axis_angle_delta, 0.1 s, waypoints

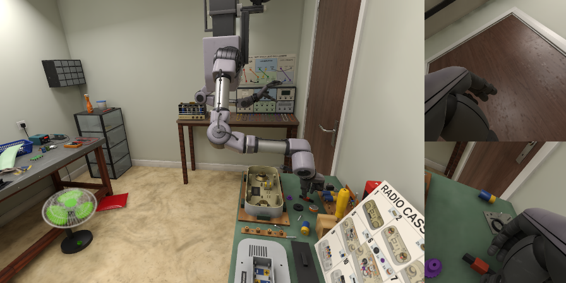R 397 -381 49, 5 7 -100, 56 82 9, 26, tips 15 26 125, 22 67 125, 5 68 125, -11 40 66, -27 37 60. L 311 269 381, 98 -14 -16, -17 -4 -98, 96, tips 15 12 123, 26 -105 124, 5 -106 125, -16 -106 122, -40 -102 103. Base. Camera 169 -1213 590, -20 91 -35, 98 19 -4

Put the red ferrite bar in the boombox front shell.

right position: 0.1 1.0 -1.8; rotation: -0.43 0.07 -0.90 1.0; gripper: 2.6; thumb: 0.0 0.0 0.0; index: 0.0 0.0 0.1; middle: 0.0 0.0 0.0; ring: 0.0 0.0 0.0; little: 0.0 0.0 0.1
left position: 0.0 0.0 0.0; index: 0.0 0.0 0.0; middle: 0.0 0.0 0.0
base: 0.1 0.0 0.0
